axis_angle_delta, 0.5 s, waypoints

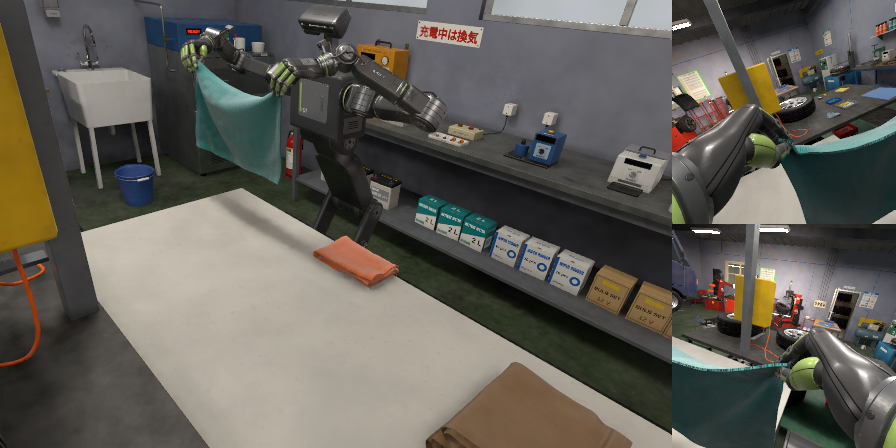R 443 -242 1298, 36 59 -72, 87 7 49, 0, tips 17 44 124, 22 55 127, 4 47 125, -12 47 122, -28 49 109. L 433 200 1303, 42 -44 -79, -86 7 -50, 0, tips 15 -47 121, 21 -55 125, 4 -55 124, -12 -50 122, -27 -52 109. Base. Camera 1216 1193 1549, -65 -59 -47, -70 71 8

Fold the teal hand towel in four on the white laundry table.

right position: 0.0 0.0 0.0; thumb: 0.5 4.1 -2.7; index: -0.4 -3.0 -1.5; middle: 0.1 -1.2 -0.7; ring: 0.0 0.0 0.0; little: 0.0 0.0 0.0
left position: 0.0 0.0 0.0; thumb: 0.6 -3.3 -2.2; index: -0.2 2.3 -1.2; middle: 0.0 0.9 -0.5; ring: 0.0 0.0 0.0
base: 0.0 0.0 0.0
